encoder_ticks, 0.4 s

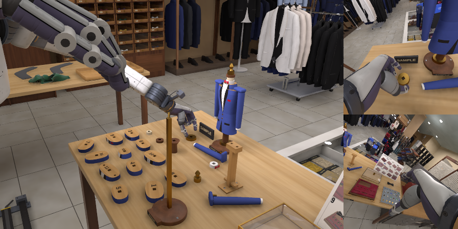R joints 112 99 -79 114 103 -65 -2, 449 -431 1367, 32 11 -94, 89 32 34, 96, tips 15 -12 123, 21 106 124, 4 106 125, -13 107 122, -28 104 102. L joints 49 55 -80 70 25 -36 115, 641 456 888, 34 -25 -91, -59 -80 0, 35, tips 15 -12 124, 15 -81 125, 6 -44 74, -10 -40 66, -21 -39 60. Torso joints 856. Camera 551 -670 1458, 1 92 -40, 100 -1 0
3320,3180,1152,3347,3223,1312,2025,96,15,-12,123,21,106,124,4,106,125,-13,107,122,-28,104,102,2609,2672,1143,2848,2332,1636,3351,35,15,-12,124,15,-81,125,6,-44,74,-10,-40,66,-21,-39,60,856

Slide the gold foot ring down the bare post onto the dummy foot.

3320,3180,1152,3347,3223,1312,2024,96,15,-12,123,21,106,124,4,106,125,-13,107,122,-28,104,102,2605,2664,1136,2818,2340,1678,3324,35,15,-12,124,15,-81,125,6,-44,75,-10,-40,66,-21,-39,60,856
